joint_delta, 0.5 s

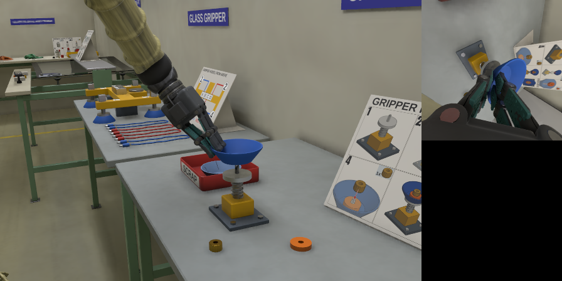R joints 137 21 44 119 -100 -63 28, 733 -87 174, 56 -26 -79, 71 -35 62, 9. Torso joints 590. Camera 585 -1043 458, 14 95 -27, 99 -15 -3

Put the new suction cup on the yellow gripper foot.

R494496495502490504511492
